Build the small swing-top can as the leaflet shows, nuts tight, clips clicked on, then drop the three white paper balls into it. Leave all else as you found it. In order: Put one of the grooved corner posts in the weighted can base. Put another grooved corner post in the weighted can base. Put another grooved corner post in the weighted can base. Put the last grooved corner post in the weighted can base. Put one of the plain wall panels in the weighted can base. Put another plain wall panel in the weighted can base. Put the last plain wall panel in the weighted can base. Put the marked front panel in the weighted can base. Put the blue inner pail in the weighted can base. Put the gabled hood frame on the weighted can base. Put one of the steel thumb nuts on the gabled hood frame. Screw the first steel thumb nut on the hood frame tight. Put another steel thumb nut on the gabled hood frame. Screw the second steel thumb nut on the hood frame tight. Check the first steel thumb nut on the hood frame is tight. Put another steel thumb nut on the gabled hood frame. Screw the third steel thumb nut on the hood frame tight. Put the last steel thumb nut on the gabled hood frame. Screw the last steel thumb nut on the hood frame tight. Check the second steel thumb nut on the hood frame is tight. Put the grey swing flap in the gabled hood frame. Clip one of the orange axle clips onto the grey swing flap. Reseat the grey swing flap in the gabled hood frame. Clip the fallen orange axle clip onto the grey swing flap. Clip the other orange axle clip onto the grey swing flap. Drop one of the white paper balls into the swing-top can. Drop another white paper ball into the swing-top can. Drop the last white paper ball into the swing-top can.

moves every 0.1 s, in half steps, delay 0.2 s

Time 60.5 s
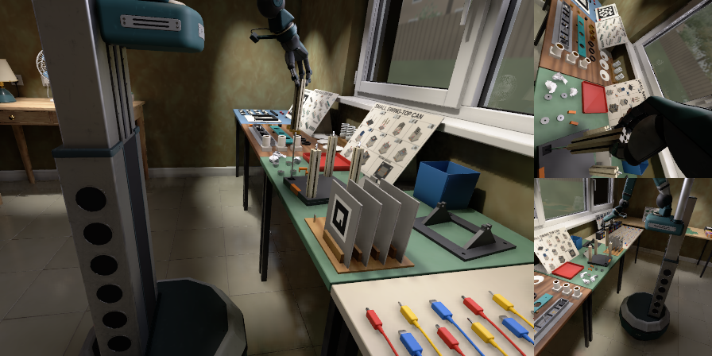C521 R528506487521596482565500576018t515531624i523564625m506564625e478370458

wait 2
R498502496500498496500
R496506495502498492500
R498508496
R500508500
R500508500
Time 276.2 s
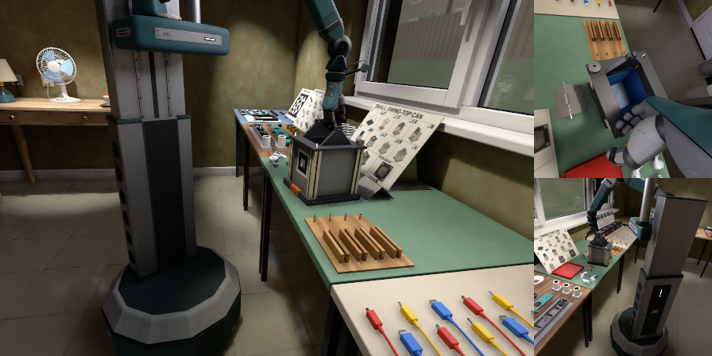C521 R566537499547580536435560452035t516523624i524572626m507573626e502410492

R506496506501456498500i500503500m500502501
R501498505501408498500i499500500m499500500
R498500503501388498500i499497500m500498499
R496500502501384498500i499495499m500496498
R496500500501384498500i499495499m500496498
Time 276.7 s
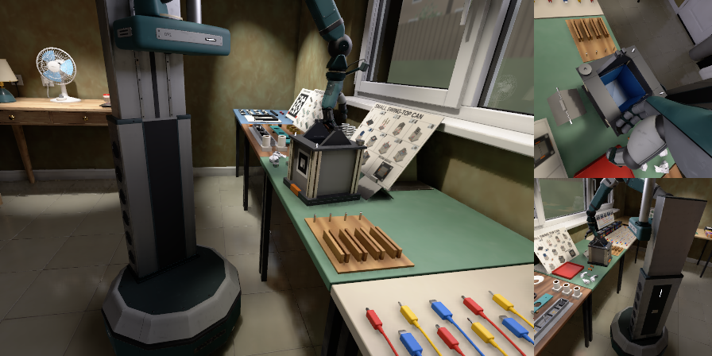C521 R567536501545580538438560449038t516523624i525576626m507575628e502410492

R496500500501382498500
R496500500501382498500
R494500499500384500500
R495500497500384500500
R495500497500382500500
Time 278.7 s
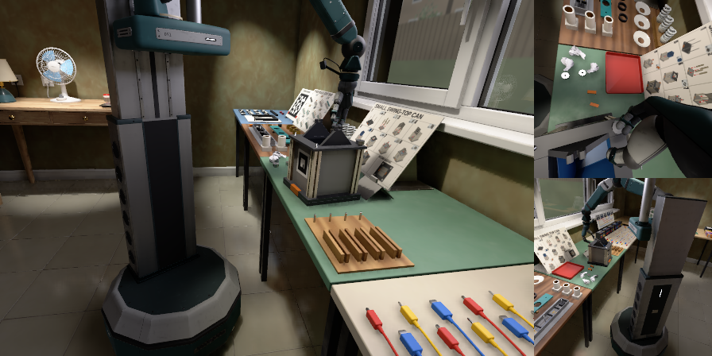C521 R563536495467580450544560567033t516523624i524571625m507571625e504418493

R504498500500382500500
R504500500500384500500
R503500502500384500500
R502504504500384500500
R502508504500392500500
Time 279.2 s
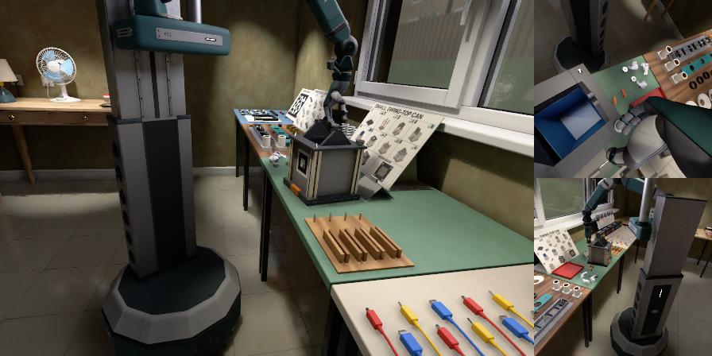C521 R567536495536580451453560565033t516523624i524571625m507571625e503414496

R502512504500432500500
R499514502500484500500
R499512497500546500500
R501510494500594500500
R500510496500614500500i501502501m500504502
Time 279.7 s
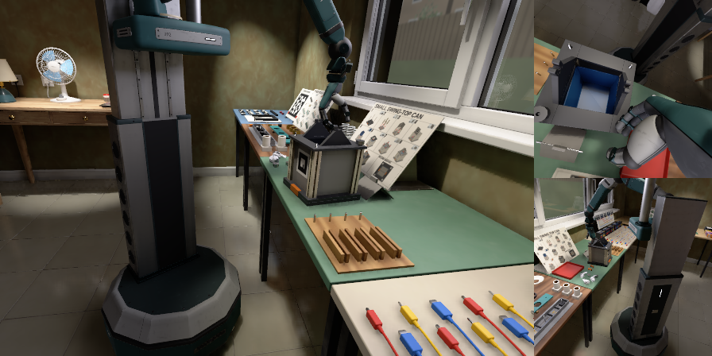C521 R568538498559580487422560517030t516523624i523569625m506568624e502413495

R500510496500618500500i501503501m500505502
R499508497501620498500
R499508497499620497500i500505501m499506502
R498508499501620498500m499507502
R498508499500620500500i500506501
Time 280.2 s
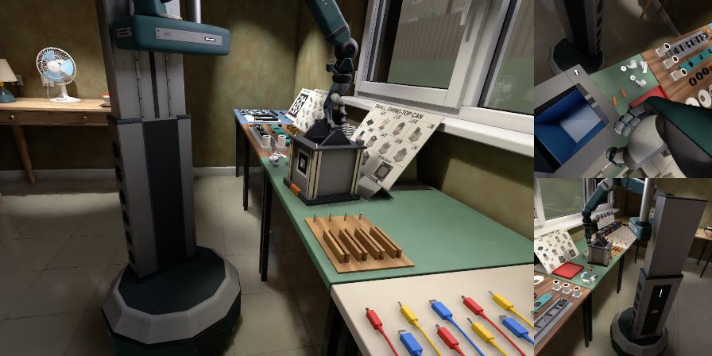C521 R566538495527580446463560571030t516523624i524568625m507567624e504417496

R497508501500620500500m499508502
R496508500500620500500i501507502
R497508501500620500500i501508502m500509503
R497508501500620500500m500509503
R498508503500620500500i502509501m500509503
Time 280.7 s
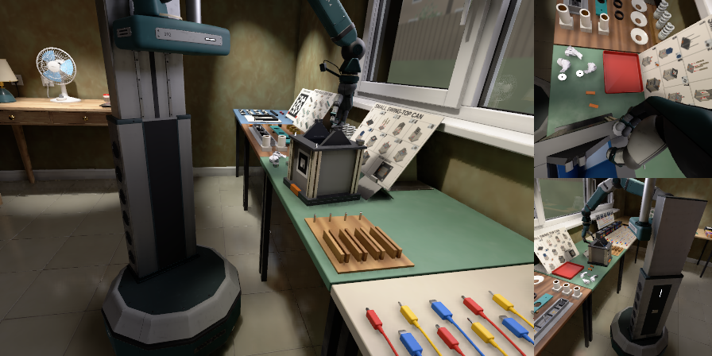C521 R562538496459580456554560559030t516523624i523568625m506568624e505420493

R498510503500620500500i502509501m500509503
R500510504500620500500i502509501m500509503
R499510506500620500500i502510501m500510503
R499510506501620503500m501510503
R500512504501620503500
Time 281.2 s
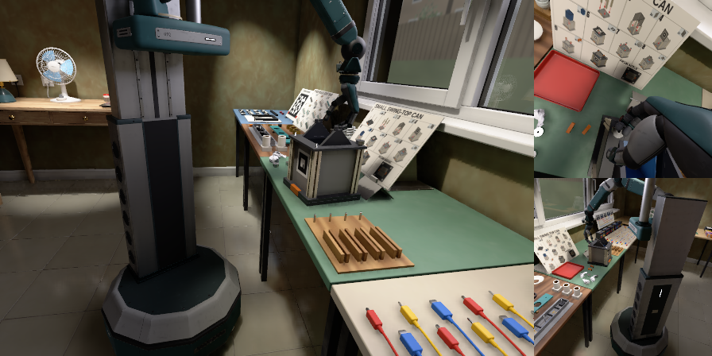C521 R562538499443580517577559478031t516523624i524568625m506569625e505417489

R501514505501620503500
R503514506501620503500
R503514506501620503500i501508501
R503514506500618500500m501508502
R506514506500618500500
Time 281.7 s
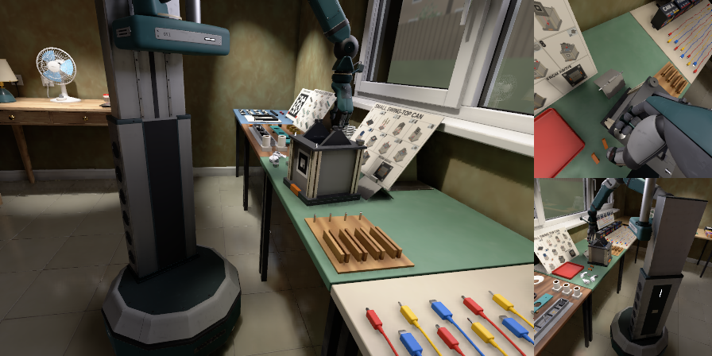C521 R564537501490580559514560421033t516523624i524571625m506571625e503413489

R506516506500620500500i501506501m501506502
R507516504500620500500
R507514504500612500500i501505501
R509506505500570500500m501504502
R506496506500518500500i501504501
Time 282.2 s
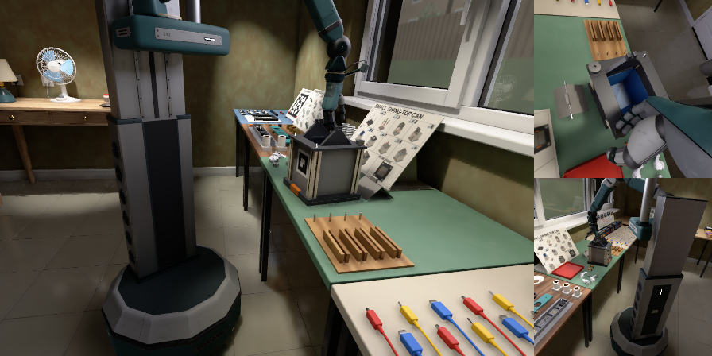C521 R566537500544580541442560445035t516523624i524572626m507573625e502410492

R504496505501458498500m500502501
R500500504501410498500i499500500m499500501
R496500502501388498500i499499499m499497499
R496500502501382498500i499497499m499495498
R497500501500382500500i500496499
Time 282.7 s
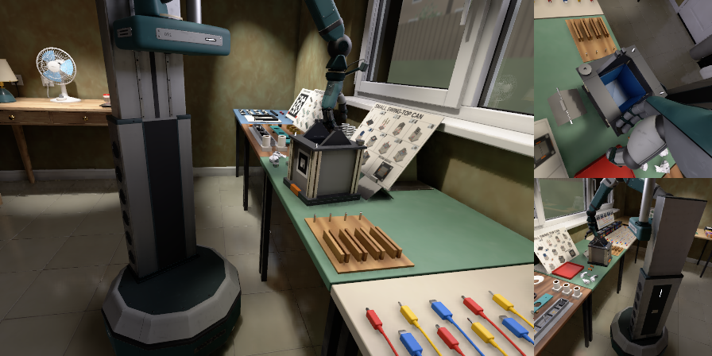C521 R567536500550580533433560456038t516523624i525576627m508576627e502410492

R495500501500384500500
R496500500501384498500i500497500m500499500
R494500499500384500500
R495500497500384500500
R498500496501382498500
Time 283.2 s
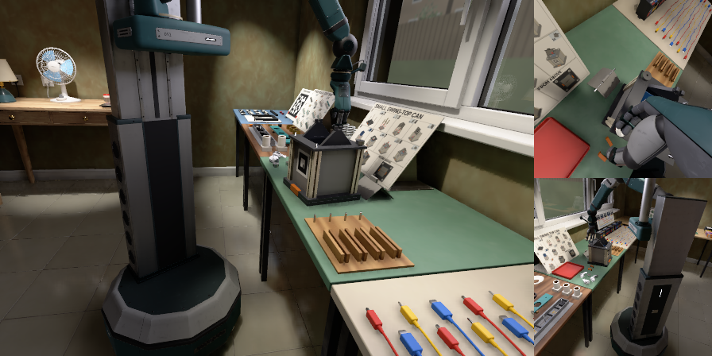C521 R564536502493580560509560421034t516523624i524572625m506571625e503412489

R496500495500382500500
R496500495500392500500
R498500496500432500500
R498500499500476500500
hold
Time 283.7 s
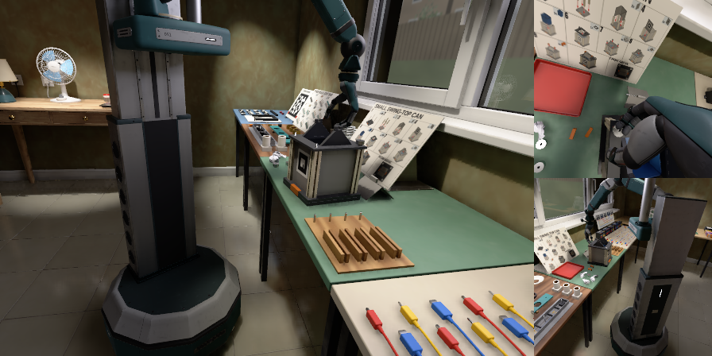C521 R561536499442580515577560479033t516523624i524570625m506571626e504416489

R500500500
R500500500500492500500
R501500498500452500500
R500500496500408500500
R500500496500388500500
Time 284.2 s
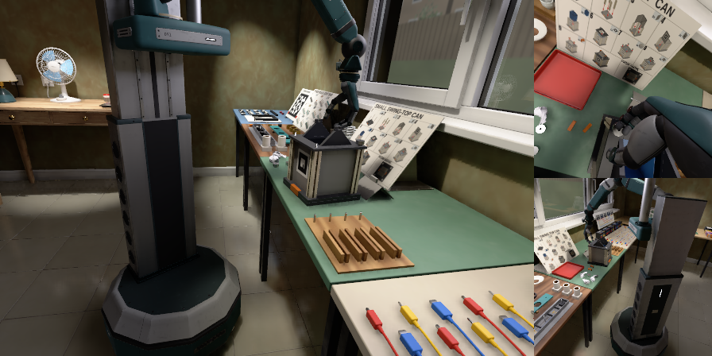C521 R561536499440580509579560489033t516523624i524570625m506571626e504417490

R502500497500384500500
R503500495500382500500
R503500495500382500500
R504500498500384500500
R504500500500384500500
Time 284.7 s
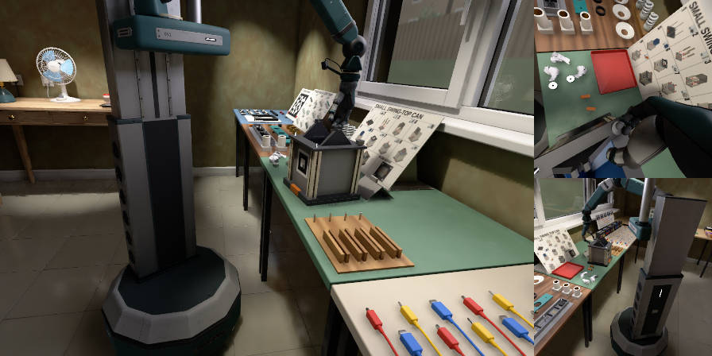C521 R562536496456580459558560555033t516523624i524570625m506571626e505418493

R504500500500384500500
R504498500500382500500
R503500502500382500500
R503500502500384500500
R503502502500384500500
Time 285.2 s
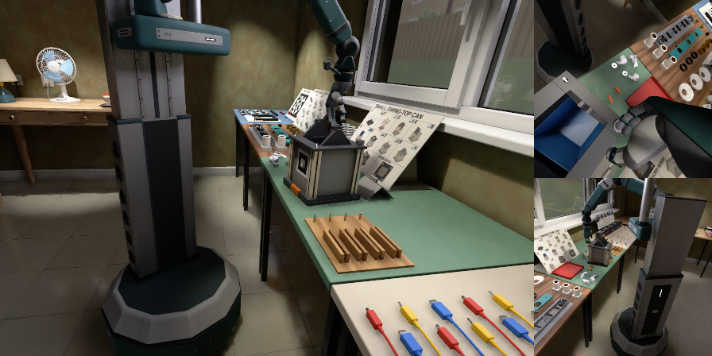C521 R566537495524580445468560573033t516523624i524570625m506571626e503415495

R502508504500390500500
R501512503500432500500
R500514500500484500500
R499512497500546500500
R502510497500594500500i500503500
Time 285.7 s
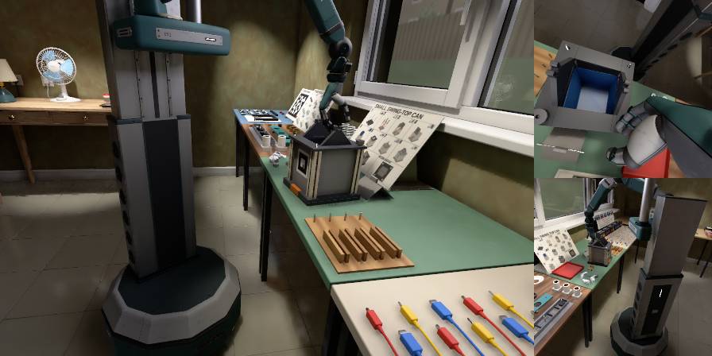C521 R568538497559580488422560517031t516523624i524569625m506569625e502412495

R500510496500616500500m500505501
R500510496500620500500
R499508497501620498500i500504501m500506502
R499508497501620498500i500505501m500507502
R498508499500620500500
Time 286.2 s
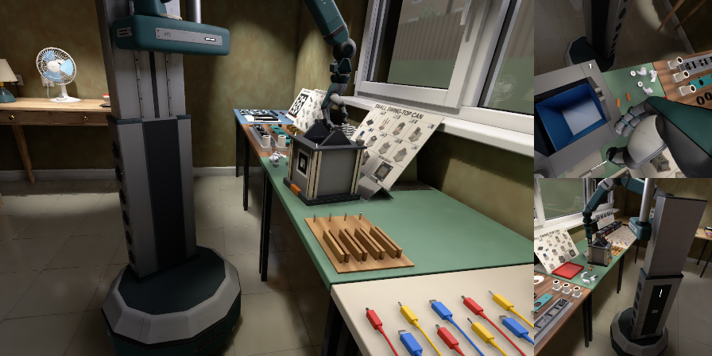C521 R566538495533580450456560567029t516523624i524568625m507567624e504416496

R498508499500620500500i500506501m499508502
R496508500501620498500i501507501
R496508500501620498500i501507502m499508503
R497508501500620500500i501508502m500509503
R499508502500620500500i502508502m500509503
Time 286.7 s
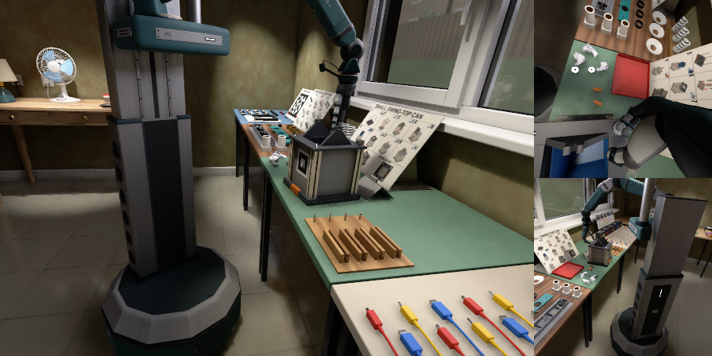C521 R563538495470580448540560569030t516523624i523568625m506568624e505420493

R498510503500620500500i502509501m500509503
R498510503500620500500m500510503
R500510504501620503500i502510501
R500510504501620503500m500510503
R500510504501620503500i502510501
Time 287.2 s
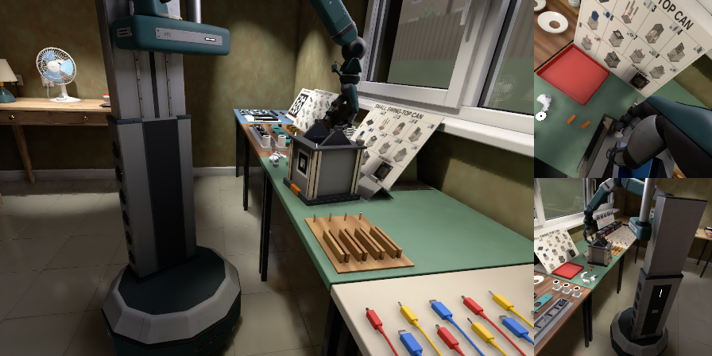C521 R561538498441581504580559495031t516523624i524568625m506569625e505418490

R499512506502620501500m500510503
R500512507500620500500m501509503
R503512506501618503500m501509503
R503514506501618503500i501508502
R506514506501620503500m501508503
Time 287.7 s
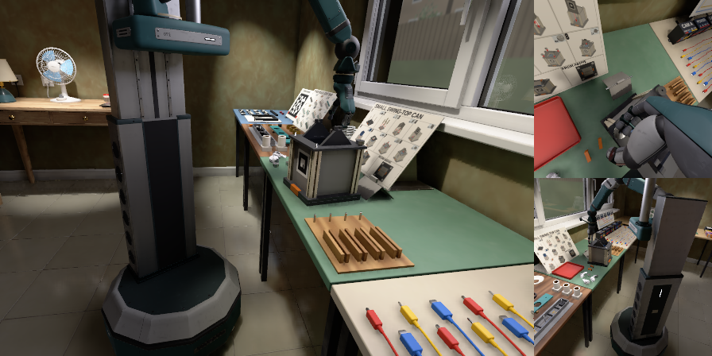C521 R563538501478580556532560426033t516523624i524571625m506571625e503413488

R506516506500620500500i501507502
R506516506500620500500m501506503
R509516505500620500500i501506500
R509516505500610500500m501504502
R509508505500570500500i501505500
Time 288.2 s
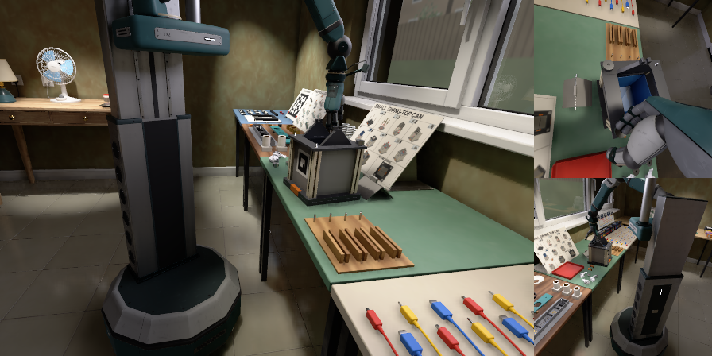C521 R566537500534580550455560434034t516523624i524572626m506573626e502410491

R507498504501518498500i501504500m500504501
R504498505501458498500i500502501m500503501
R501500505501410498500i500499500m499500500
R498500503501388498500i499498500m500499499
R496500502501384498500i499497500m500497499
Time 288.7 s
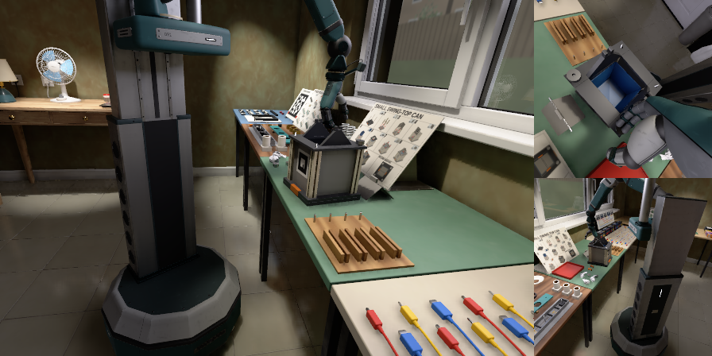C521 R568537500553580528429560462038t516523624i525576626m507575627e502410493

R495500501500382500500i499496499m500496498
R495500501500382500500
R496500500501384498500i500497499
R495500497501384498500i500499500m500499500
R495500497500382500500
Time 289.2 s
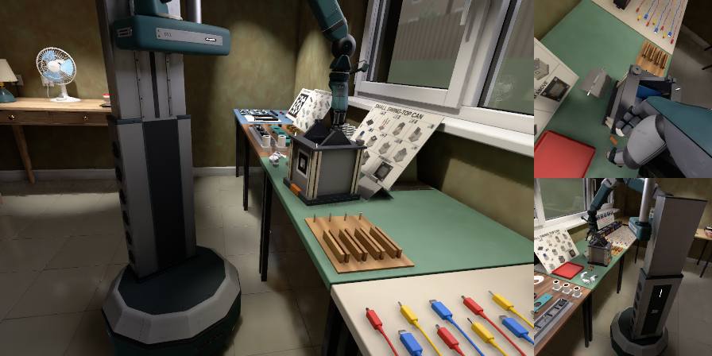C521 R565537502499580560500560420034t516523624i524571625m507572626e502411490

R495500497500382500500
R496500495500384500500
R499500495500392500500
R499500497500432500500
R498500499500476500500
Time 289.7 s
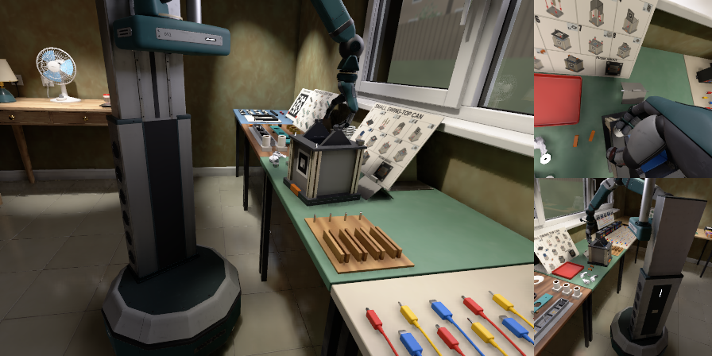C521 R561537500449580532567560457033t516523624i524570625m507571626e504416489

R498500499
hold
R500500500500492500500
R501500498500452500500
R500500496500408500500
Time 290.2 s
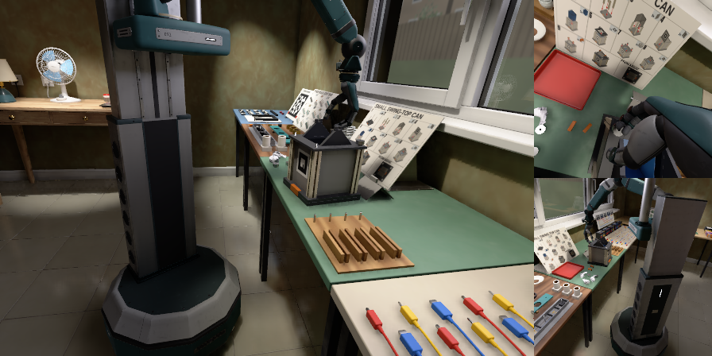C521 R561537499440580509579560488033t516523624i524570625m507571626e504417490

R500500496500386500500
R502500497500382500500
R502500497500384500500
R503500495500384500500
R504500498500382500500
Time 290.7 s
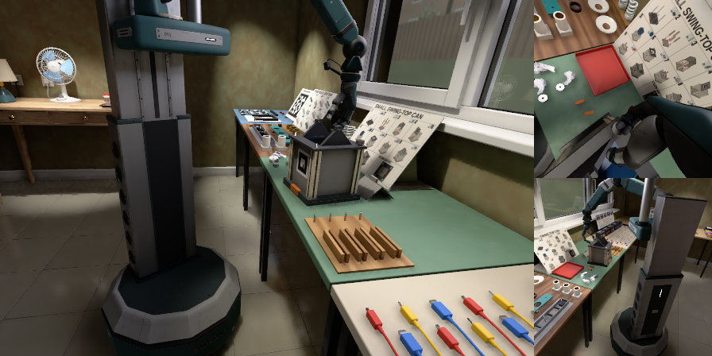C521 R562537496452580463563560549033t516523624i524570625m507571626e505419492

R504500500500382500500
R504500500500384500500
R505498499500384500500
R504500500500382500500
R503500502500382500500
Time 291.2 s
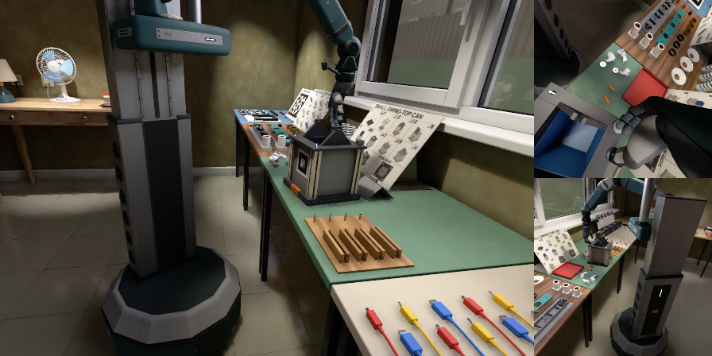C521 R565537495511580441486560579033t516523624i524570625m507571626e504416495

R502502504500384500500
R501508505500392500500
R501512503500432500500
R500514500500484500500
R499512497500546500500
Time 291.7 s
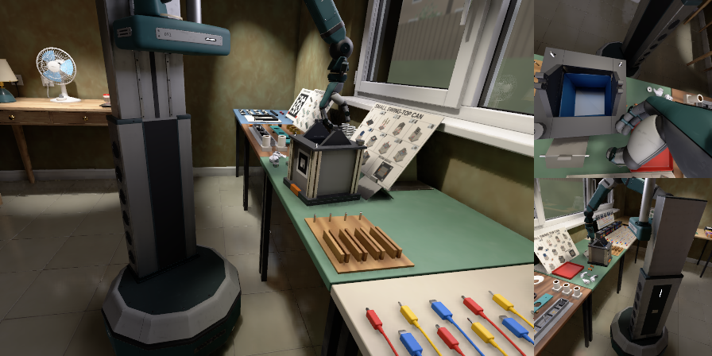C521 R568537497556580477426560531033t516523624i524570625m507571626e502412495

R503510495500594500500m500503501
R503510495500616500500i500503501m500504501
R500510496500620500500m499505501
R499510497501620498500i500504501
R499510497499620497500i501505501m499506502
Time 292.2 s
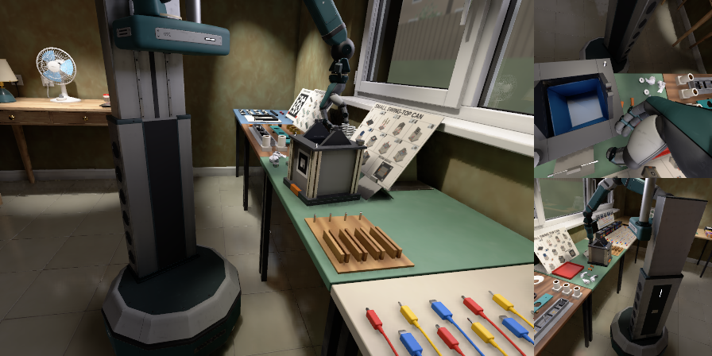C521 R567538496547580463436560548030t516523624i524568625m507567624e503415496

R499508497501620498500i501507501
R500508500501620498500m499508503
R497508501500622500500i501508501
R497508501500622500500i501509501m500509503
R497510501500620500500i501509501
